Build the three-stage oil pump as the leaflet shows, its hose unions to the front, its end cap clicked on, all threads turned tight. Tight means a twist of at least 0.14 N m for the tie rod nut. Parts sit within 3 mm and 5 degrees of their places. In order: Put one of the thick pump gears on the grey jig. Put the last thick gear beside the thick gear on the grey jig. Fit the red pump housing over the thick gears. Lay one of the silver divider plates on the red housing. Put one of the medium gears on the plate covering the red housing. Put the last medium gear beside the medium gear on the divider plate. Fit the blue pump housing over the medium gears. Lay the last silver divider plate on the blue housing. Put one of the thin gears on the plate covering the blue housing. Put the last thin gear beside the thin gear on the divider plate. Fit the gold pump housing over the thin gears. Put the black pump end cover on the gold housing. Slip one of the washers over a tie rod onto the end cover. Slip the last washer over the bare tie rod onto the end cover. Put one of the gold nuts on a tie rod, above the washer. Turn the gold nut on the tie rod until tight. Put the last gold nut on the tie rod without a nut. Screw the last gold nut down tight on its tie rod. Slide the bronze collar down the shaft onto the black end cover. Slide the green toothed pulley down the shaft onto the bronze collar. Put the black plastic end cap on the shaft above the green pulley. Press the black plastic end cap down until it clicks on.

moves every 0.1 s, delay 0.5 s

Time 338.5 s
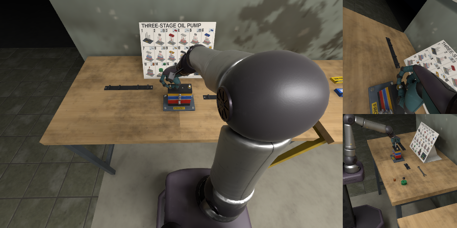C555 R502622373500600500428500569001t513535607i524556608m507545569r490542562l478540556e530532277

R501500499t501499499i499501499
Rt501498499i499504499
Rt501497499i500505499
Rt497498500i503503500
Rt492500500i507500500
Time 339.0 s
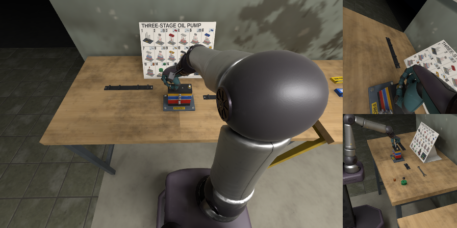C555 R502622373500600500428500569002t518535607i519558608m507545569r490542562l478540556e530532277

Rt489502501i509497500
Ri507496500
Rt497504500i503495499
Rt503507498i498492498
Rt505509497i495491497
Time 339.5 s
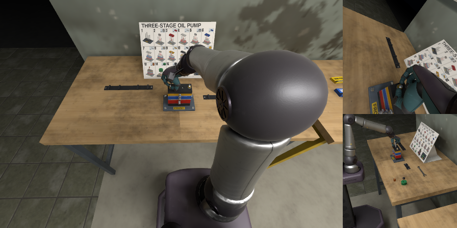C555 R502622373500600500428500569007t518532606i520563608m507545569r490542562l478540556e530532277

Rt506507498
hold
Rt507506497i496494496
hold
Rt507506496i495494496
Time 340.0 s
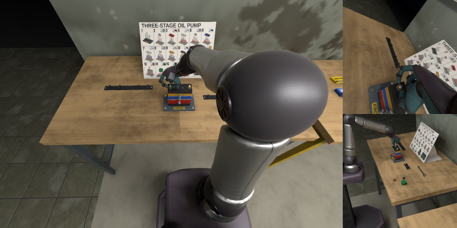C555 R503622373500600500428500569000t510536606i527555607m507545569r490542562l478540556e530532277

Rt506507496
Rt506507496i496494496
Rt505507496
hold
Rt502499499i498500499
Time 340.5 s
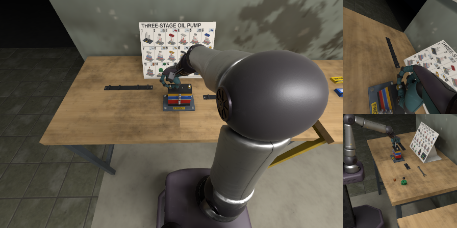C555 R502622373500600500428500569001t513535607i525556608m507545569r490542562l478540556e530532277

Rt502498499i498503499
Rt502497499i499505499
Rt499498500i502504500
Rt494499500i506501500
Rt490501500i509498500
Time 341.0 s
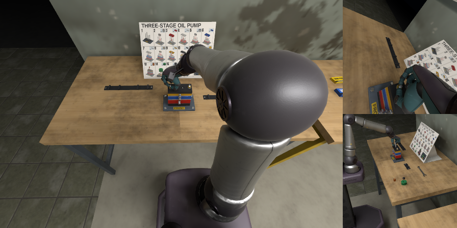C555 R502622373500600500428500569002t518535606i519558608m507545569r490542562l478540556e530532277

Rt489502500i508496500
Rt494503500i504495499
Rt500506500i499493499
Rt505509498i495491497
Rt506509497i495492497
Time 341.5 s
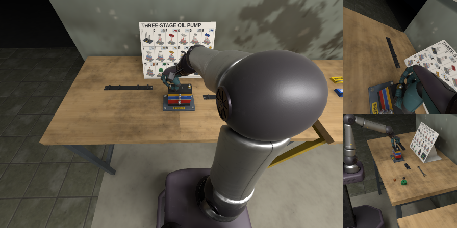C555 R502622373500600500428500569006t516532606i522562607m507545569r490542562l478540556e530532277

Rt506506498i496494497
Rt506506497
Rt507506497
Rt507506496i496494496
Rt507506496i495494496
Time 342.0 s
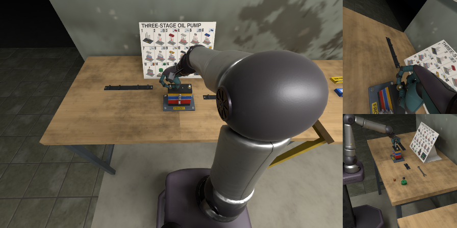C555 R502622373500600500428500569000t510536606i526555607m507545569r490542562l478540556e530532277

Rt507507496i495494496
Ri496493496
R502501500t505508496
Rt505508496
Rt503499500i500501499
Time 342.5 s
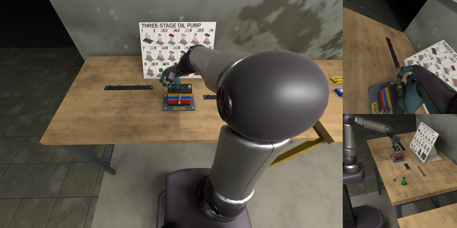C555 R502622373500600500428500569001t514535606i524557608m507545569r490542562l478540556e530532277

Rt502498500i499504499
Rt500498500i500504499
Rt496499500i504503500
Rt491500500i508499500
Rt490502500i510497500
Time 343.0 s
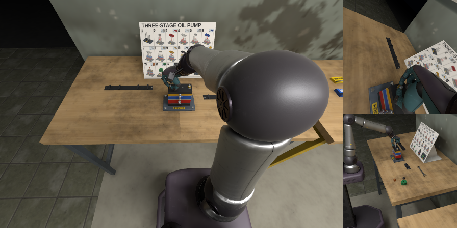C555 R502622373500600500428500569002t518534606i518558609m507545569r490542562l478540556e530532277

Rt492502500i506496500
Rt498504499i501494499
Rt503507498i496492497
Rt506509497i495491496
Rt506506498
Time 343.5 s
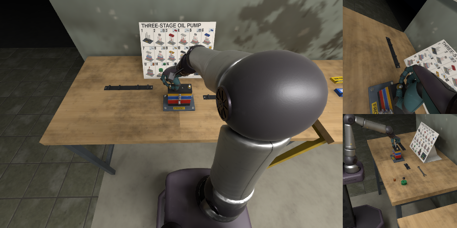C555 R502622373500600500428500569006t513532606i524562608m507545569r490542562l478540556e530532277

Rt506506498
Ri496494496
Rt506506497i495494496
Rt507506497i495494496
Ri495494496
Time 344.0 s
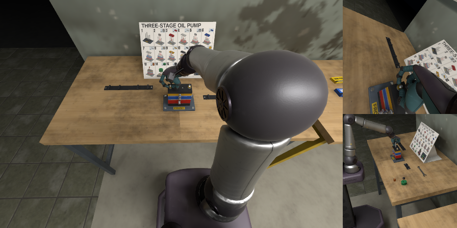C555 R502622373500600500428500569000t511536606i527556608m507545569r490542562l478540556e530532277

Rt507507496
Rt507507496
Ri499492496
Rt504499499i498500499
Rt503498499i498503499
Rt502497500i499504499
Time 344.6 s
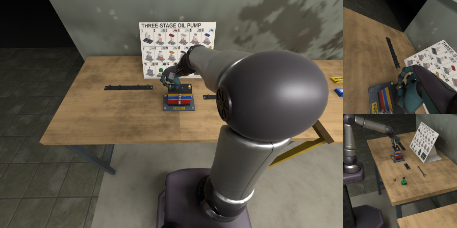C555 R502622373500600500428500569001t514535607i521558608m507545569r490542562l478540556e530532277

R501499499t498498500i502503499
Rt493500501i506501500
Rt490501500i510498500
Rt490502500i508496500
Rt496503500i504495500
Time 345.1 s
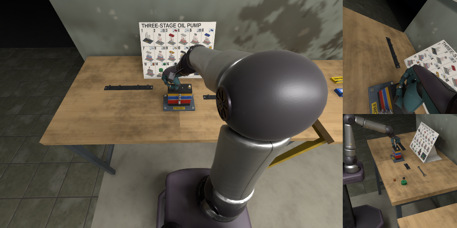C555 R503622373500600500428500569004t519533605i518560607m507545569r490542562l478540556e530532277

Rt501506499i498493498
Rt505509498i495491497
Rt506507498
Rt506506498
Rt506506497i496494496
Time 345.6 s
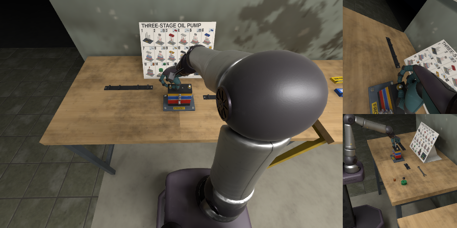C555 R503622373500600500428500569004t509533606i528560607m507545569r490542562l478540556e530532277

Rt506506497
Rt506506497i495494496
Rt507506497
Ri496493496
Rt507507496
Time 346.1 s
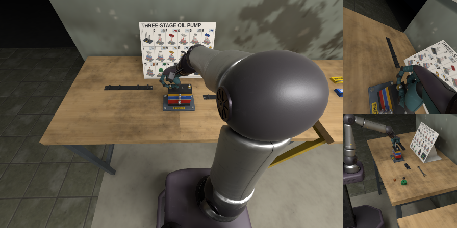C555 R503622373500600500428500569000t511537606i526556608m507545569r490542562l478540556e530532277

Ri498493496
Rt504499499i498500499
Rt504498499i499502499
Rt503497500i499504499
Rt500498500i501504499
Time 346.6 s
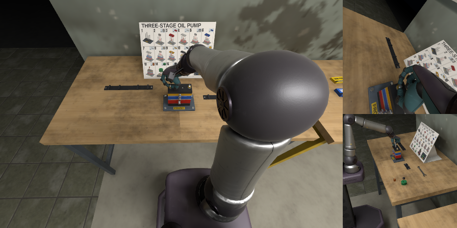C555 R502622373500600500428500569001t515535607i521558608m507545569r490542562l478540556e530532277

R501499499t495499500i505502500
Rt491501500i509499500
R501498499t489502500i509496500
Rt493503500i505495500
Rt499505500i500494499
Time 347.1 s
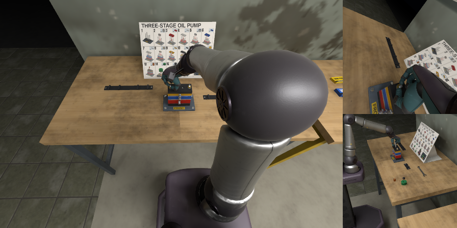C555 R503622373500600500428500569005t520533606i518561607m507545569r490542562l478540556e530532277

Rt505508499i496492498
Rt506509498i495491497
Rt506506498i496493497
hold
Rt506506497i495494496
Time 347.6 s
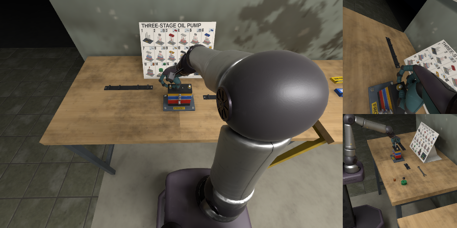C555 R502622373500600500428500569002t508534606i528558607m507545569r490542562l478540556e530532276

Rt506506497
Rt507506496i495494495
hold
Rt507506496i497493495
Ri497493496
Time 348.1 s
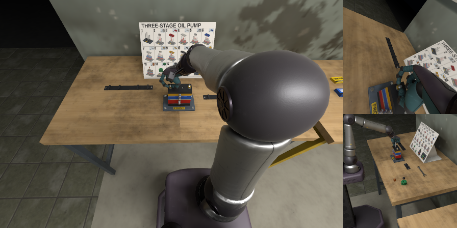C555 R502621373500600500428500569000t512536607i525556608m507545569r490542562l478540556e530532276

hold
Rt503499500i499501500
Rt502498499i500504499
Rt501497500i501504499
Rt497498500i503503500
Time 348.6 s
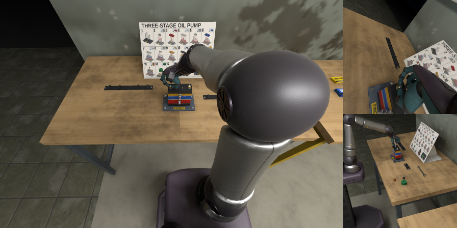C555 R502621373500600500428500569001t515535606i521558608m507545569r490542562l478540556e530532276

Rt493500500i507500500
Rt491501500i509497500
Rt493502500i506496500
Rt497504500i501495499
Rt503507499i497493498
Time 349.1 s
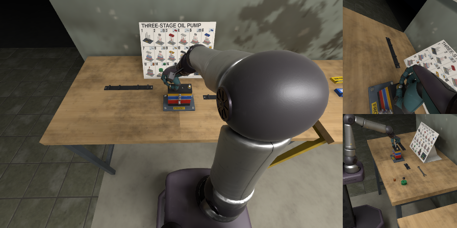C555 R502622373500600500428500569006t516532606i521562607m507545569r490542562l478540556e530532277

Rt506509498i495491497
Rt506506498
hold
hold
Rt505506497i496494496
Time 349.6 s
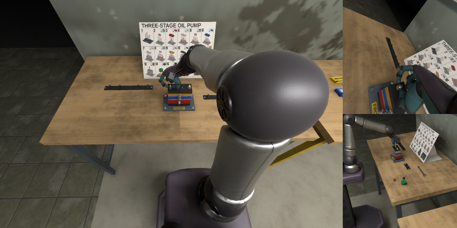C555 R502622373500600500428500569000t509536606i527556607m507545569r490542562l478540556e530532276

hold
R501501499i495494496
hold
Rt505506498
Rt505506497
Rt503506497
Rt501502498i500497497
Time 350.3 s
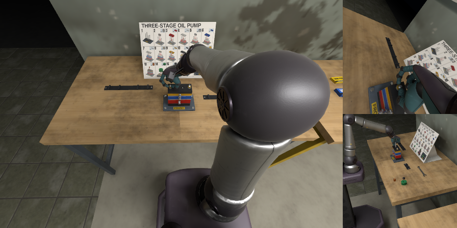C555 R502621373500600500428500569000t512536606i526556608m507545569r490542562l478540556e530532276

Rt499499500i502502499
Rt498497500i502504499
Rt499497500i500504500
Rt503497500i497504500
Rt506498500i495502500
Rt506499500i495501500
Rt499500500i500500501m500500501
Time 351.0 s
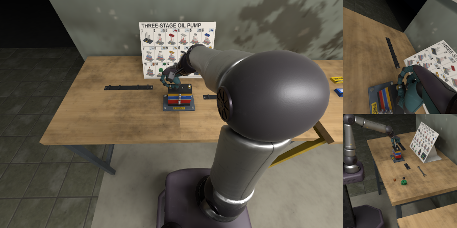C555 R503622373500600500428500569001t513535606i524558607m507545569r490542562l478540556e530532277

Rt500499501i498502501m500499505r500498503l500500502
hold
R501499499501500500500i497500500r500498504
R500499499506498498500r500500502l500500502
R499499498512496496500
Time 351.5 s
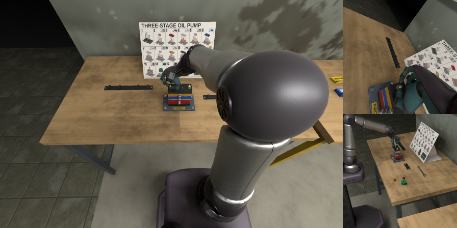C555 R503622373500600500428500569007t518531606i520562607m507545569r490542562l478540556e530532277

R499499497516494493500
R499499497516493490500l501499501
R500499498515493488500
R500499498515494488500
R500499498515494489500
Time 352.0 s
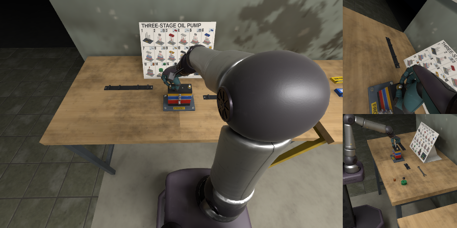C555 R502622373501600503427499569008t517531607i518563608m507544574r490540566l478540558e531532275

R500499497515494489500
R500499498511496492500
hold
hold
hold
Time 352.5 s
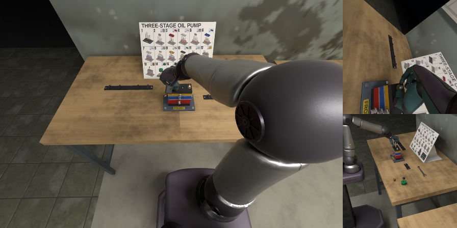C555 R502622373516594529420495560008t517530607i518563608m507544574r490540566l479539560e535531269

hold
Rt501505500i501495500
hold
Ri500495500
Rt500498500i500495500
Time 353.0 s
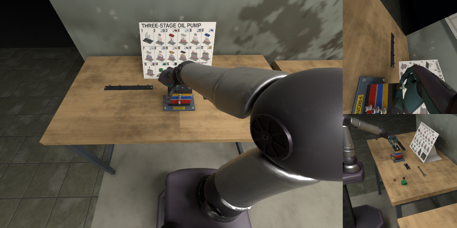C555 R502621374521590539417495556007t517531607i518563608m507544574r490540566l479539560e536531267

Rt500501498i500497498
Rt501511493i502489493m500500498r500500498l500500498
Rt502520488i504483487m500500497r500500497
Rt503523486i505480485m500500497l501500497
R501500499500502500500m500500497r500500497
R501500499500507500500t503524485i505478484m500500497r500500497l501500498
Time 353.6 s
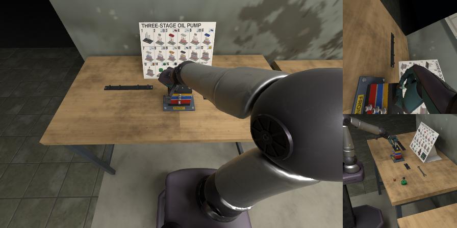C555 R502621374521590539417495556002t518533606i518557608m507544574r490540566l479539560e536531267

R501501499500512500500m500500497l500500498
R501501499500515500500m500500497r500500497l500500498
R501501500500516500500
R501501500500516500500i505477483m500500497r500500497l500501498
R501501500500517500500
R501501500500517500500
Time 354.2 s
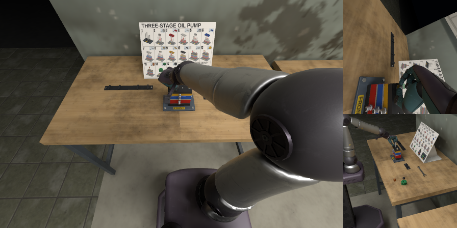C555 R502621373523590538420496560001t517534607i519557608m507544569r491540561l479539556e536531266

R501501500500514500500m500501498r499501499l500501498
R502501499500509500500
R502501499
Rr500501499l500501499
hold
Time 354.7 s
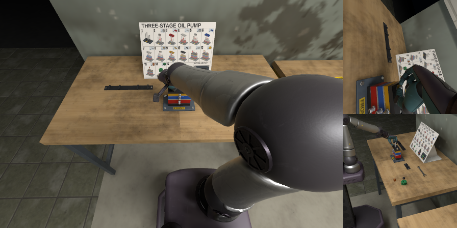C555 R503621373531590531436496577001t517534607i519557608m507544565r491540558l479540553e528531264

hold
R502501499500505500500r500502499e484504496
R502501499500510500500e474507493
R502501500500514500500
R502501500500515500500
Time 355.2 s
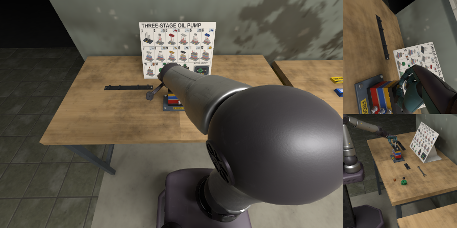C555 R503621373534590528444496583002t517534607i519557608m507545563r490542556l478542551e525532263

R502500499500511500500
hold
hold
Rt506524483
hold
R502501499500501500500
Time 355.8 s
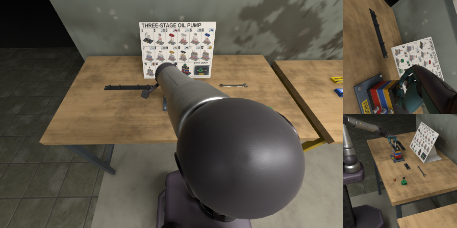C555 R503621373538590523456496590002t516534607i519557608m507545563r490543556l478542551e514535260

R502501499500506500500
R502501499500510500500
R502501500500514500500
R502501499500514500500
R503501499500511500500
hold
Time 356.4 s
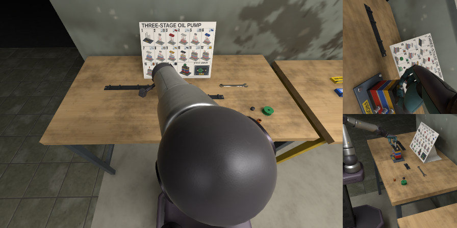C555 R503621373539590521460495592002t515534607i519558608m507545563r490543556l478542551e512536260

Rt508525482
hold
hold
R501499499500500500500
hold
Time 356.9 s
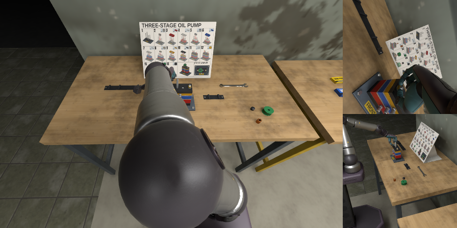C555 R503621373542590515475495597002t514534608i519557608m507545563r490543556l478542551e503540259

hold
hold
R501499499500500500500t509525481
hold
hold
hold
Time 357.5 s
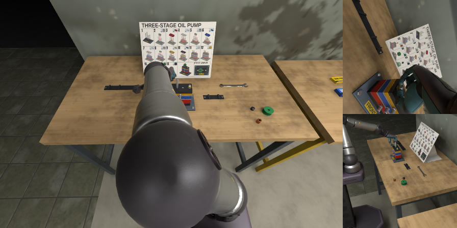C555 R503621373542589515475496597002t514534608i519557608m507545563r490543556l478542551e503540259

Rt507519488i503484489
Rt502506497i500495497
Rt500499500i500501500
Rt500496500i500503500
Rt500494501i500506500m500500501
Rt502495500m500499505r500499502l500499501
Rt502499499m500500506r500498506l501498505
Rt502502498m500500506r500498504l500498504
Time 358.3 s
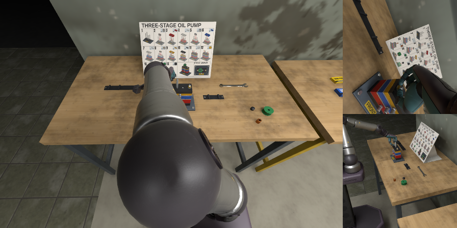C555 R503621373542589515474496597003t514533608i518558608m507545563r490543556l478542551e503539259

Rm500500506r500498507l501498506
Rt501502499
Rt501501500i499499499m499499503r500499505l501500504
Rl500500502
Rm500500501
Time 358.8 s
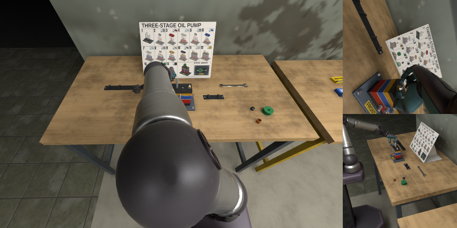C555 R503621373542589515475496597010t516529607i518564608m507544569r490541560l478540554e503540259

Rm500500501
R501498499t500498500i500502500
R502491499500501501500
R503481499i500501500
R503470500
R503464499
R502466499
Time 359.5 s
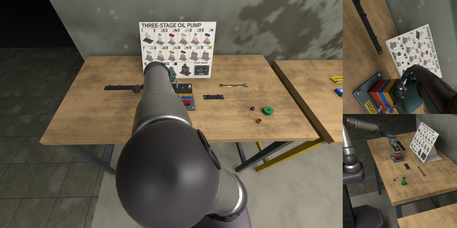C555 R503621373542589515475496597008t517531606i518563608m506543574r490540566l479539559e503540259

R501473499
R501484499
R501492500
hold
hold
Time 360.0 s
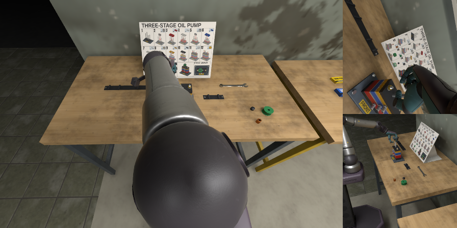C555 R503609373541590515475496597010t517529606i518565608m506543574r490540566l479539559e509537256

hold
Ri500500501
Rt501497505i499505507m500500505
Rt500485515i498518516m499506525
Rt500471517i503532516m498531545
Rt500466511i505533508m499557543
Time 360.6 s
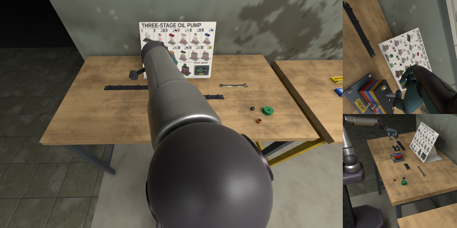C555 R503605373542590514476496597010t517529606i518565608m506543574r490540566l479539559e511536256

Rt498473503i506521501m501557525
Rt498486499i504509498m502532505
Rm502513499
hold
Ri501503499m500503500
hold
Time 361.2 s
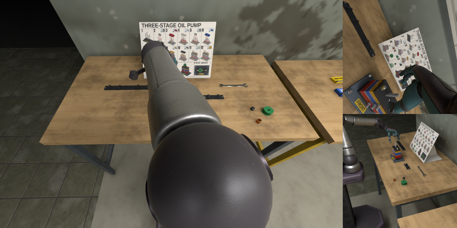C555 R503605373542590514476496597090t517493624i521603625m505593626r490540566l479539559e511536256

Re509496503
Re519493507
R501500499e526491510
Re527492511
Re526493511
Re524494511
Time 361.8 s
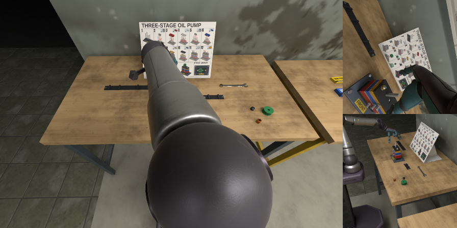C555 R503605373542590514476496597096t516488623i523604625m506606625r490540566l479539559e511536256

Re521495510
Re519496509
Re517497509
R501499499e515498508
Re513498507
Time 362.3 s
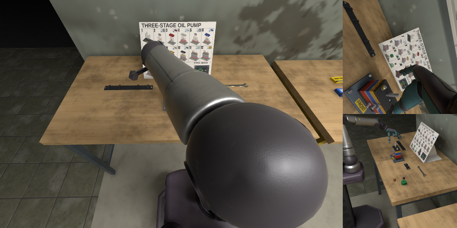C555 R503606373542590514476496597096t516488623i524604625m506606625r490540566l479539559e522532261

Re511499506
Re510499506
hold
Re508499505
hold
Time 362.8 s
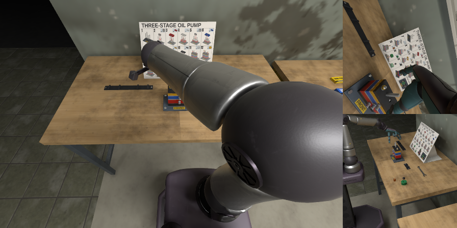C555 R503606373542590514476496597096t516488623i524604625m506606625r490540566l479539559e530531264

Re509499505
hold
Re509500505
hold
Re508500505
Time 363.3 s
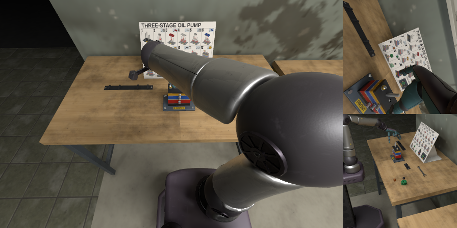C555 R503605373542590514476496597096t516488623i524604625m506606625r490540566l479539559e533531266

hold
Re507500505
hold
Re508500505
hold
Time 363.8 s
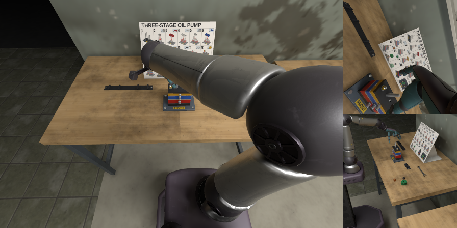C555 R503605373542590514476496597096t516488623i524604625m506606625r490540566l479539559e536531268

Re508500506
Rt499502500i500498500m500497500
R511499497500501501500t499511501i500488500m500487500
R523499493500501503500t499516501
R540498488500502505500t500514501m500488500
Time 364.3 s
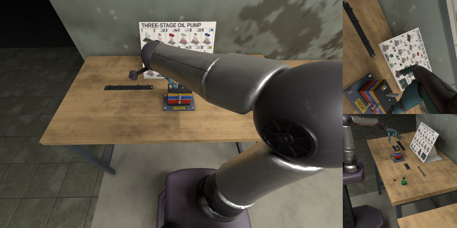C555 R503605373542590515475496597096t516488623i524604625m506606625r490540566l479539559e539531270

R553498485500503506500t500512500i500491499m500488500
R562499483499504507500t500513500i500487500m500488500
R564500483499503507500t500513500i500487500m500488500e497502458
R564503483499503507500t500511500i500488500m500488500
R564505483499503507500t501505500i500497500m500497500
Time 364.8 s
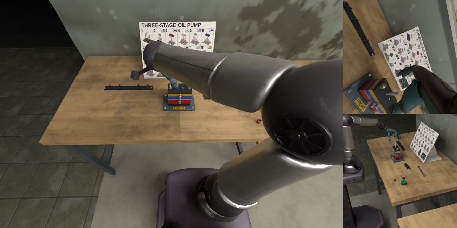C555 R507606372540590514476496597077t515501624i523592626m506594625r490540566l479539559e542530266

R563509483498504507500t500498500i500499500m500499500
R563511483498504507500t500502500i500497500m500497500
R563514483499503507500t501515497i499491499m500491498r500501499l500500499
R563515483499503507500t500501500i500499500m500499500l501500500
R563516483499503507500t500508499i500496500m500496500
